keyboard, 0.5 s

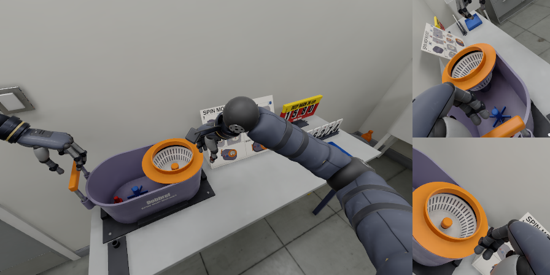R 4 381 370, 0 100 0, -52 0 86, 40, tips 15 20 124, 23 74 126, 6 75 125, -10 40 66, -21 39 59. L -409 395 325, 5 99 -13, -92 0 -40, 32, tips 15 -23 125, 24 -70 126, 6 -70 126, -10 -42 58, -22 -40 52. Base. Camera 674, 0 65 76, 100 0 0

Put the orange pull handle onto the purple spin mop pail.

L> d35 r1 s75 q1 z18 index 0 -1 0 middle 0 -2 0 ring 0 0 6 little 0 1 4
